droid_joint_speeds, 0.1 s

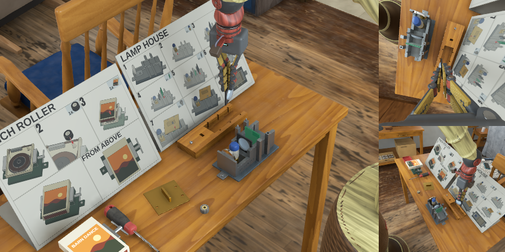R joints 7 24 25 86 -3 43 63, 650 -79 167, 3 -4 -100, 92 38 1, 3. Torso joints 243. Base. Camera -282 883 1206, 56 -49 -67, -68 -73 -4

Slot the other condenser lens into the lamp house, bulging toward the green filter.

[-0.03, -0.16, 0.05, 0.16, -0.14, 0.10, 1.74, 1.00, 0.000, 0.000, 0.000, 0.00]
